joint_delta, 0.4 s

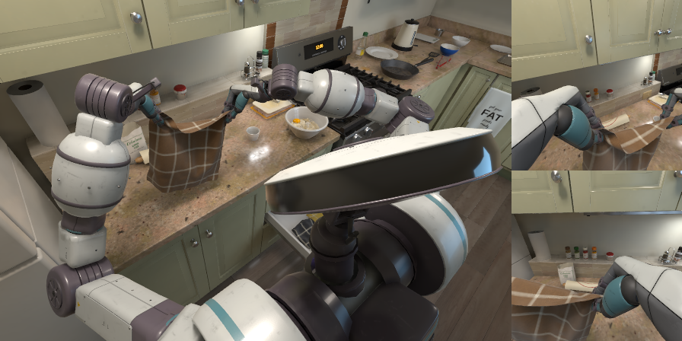R joints 106 66 -72 121 68 -59 79, 699 -192 1244, 15 52 -84, 98 -17 8, 0, tips 20 53 153, 31 63 155, 5 61 153. L joints 82 24 -24 115 52 -100 52, 705 50 1331, 10 -45 -89, -98 11 -16, 0, tips 21 -48 154, 31 -62 155, 9 -60 154. Torso joints 503. Base. Camera 6 254 1796, 54 -46 -71, -62 -79 4

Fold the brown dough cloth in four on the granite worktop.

R549515498516554430413500t506535483i497474487m502489494 L442512511554509494534500t505463483i497525488m498511494 B500500500
